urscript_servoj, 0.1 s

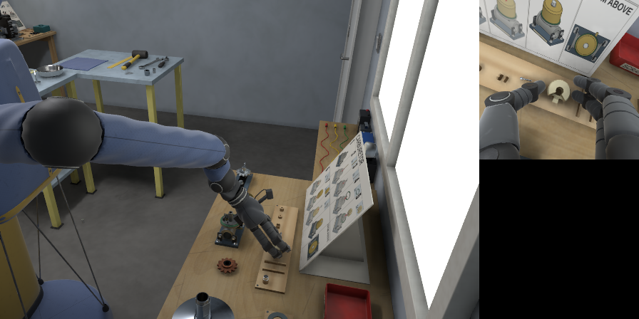R joints 108 23 -125 100 -49 -27 -123, 954 -84 39, 65 0 -76, 21 -96 17, 50, tips 0 -37 177, 15 35 178, -15 35 178. Torso joints 602. Base. Camera 943 -959 810, -11 86 -50, 99 14 2
servoj([1.8881, 0.4098, -2.1755, 1.7393, -0.8566, -0.4683, -2.1508])
rq_move(171)
set_thumb([0.000, -0.037, 0.177])
set_index([0.015, 0.035, 0.178])
set_middle([-0.015, 0.035, 0.178])
set_torso([0.602])
set_base([0.000, 0.000, 0.0000])

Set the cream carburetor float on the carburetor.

servoj([1.8882, 0.4103, -2.1754, 1.7386, -0.8563, -0.4672, -2.1516])
rq_move(181)
set_thumb([0.000, -0.032, 0.177])
set_index([0.015, 0.030, 0.178])
set_middle([-0.015, 0.030, 0.178])
